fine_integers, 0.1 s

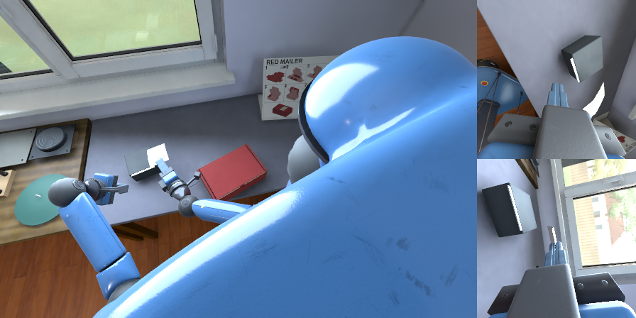R 546 -58 162, 99 -8 -7, 7 -1 100, 0. L 555 97 162, 24 -32 -91, 55 -73 41, 0. Base. Head -43 62. Camera 78 -44 864, 35 -32 -88, -68 -74 0
54641,-5841,16198,13017,12024,11171,17,55497,9702,16179,25963,8746,1838,0,0,0,0,-7435,10818

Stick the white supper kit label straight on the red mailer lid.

54640,-5840,16198,13017,12023,11171,0,55491,9710,16177,25969,8732,1840,0,-343,-450,-108,-7409,10816
